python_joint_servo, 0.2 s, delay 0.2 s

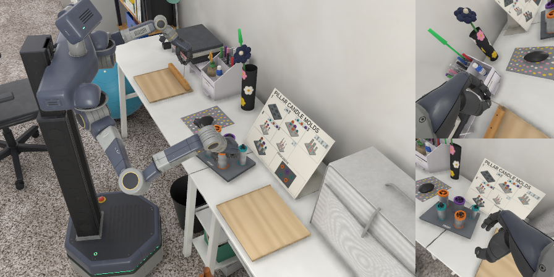R joints 55 65 -58 78 81 -81 -14, 553 -266 202, -13 22 -97, 86 50 0, 48, tips 15 15 124, 24 78 125, 7 79 125, -10 40 66, -22 40 59. L joints 91 76 -73 89 87 -71 -20, 451 471 209, -1 0 -100, -97 23 1, 4, tips 15 -37 124, 24 -56 125, 6 -56 126, -10 -43 56, -22 -41 51. Torso joints 521. Base. Camera 376 -1467 1323, 8 76 -65, 99 -11 -1
right.servo_j([0.960, 1.133, -1.008, 1.357, 1.407, -1.418, -0.238])
right.gripper.move(0.048)
right.move_thumb(0.015, 0.015, 0.124)
right.move_index(0.024, 0.078, 0.125)
right.move_middle(0.007, 0.079, 0.125)
right.move_ring(-0.010, 0.040, 0.066)
right.move_little(-0.022, 0.040, 0.059)
left.servo_j([1.589, 1.319, -1.280, 1.552, 1.520, -1.243, -0.351])
left.gripper.move(0.004)
left.move_thumb(0.015, -0.037, 0.124)
left.move_index(0.024, -0.056, 0.125)
left.move_middle(0.006, -0.056, 0.126)
left.move_ring(-0.010, -0.043, 0.056)
left.move_little(-0.022, -0.041, 0.051)
torso.move(0.521)
base.move(0.000, 0.000, 0.000)

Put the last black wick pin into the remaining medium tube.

right.move_thumb(0.015, 0.016, 0.124)
right.move_index(0.024, 0.077, 0.125)
right.move_ring(-0.010, 0.040, 0.065)
right.move_little(-0.021, 0.040, 0.059)
left.servo_j([1.450, 1.338, -1.296, 1.695, 1.484, -1.234, -0.185])
left.gripper.move(0.000)
left.move_thumb(0.015, -0.045, 0.121)
left.move_index(0.023, -0.052, 0.123)
left.move_middle(0.006, -0.050, 0.123)
left.move_ring(-0.010, -0.042, 0.056)
left.move_little(-0.021, -0.041, 0.051)
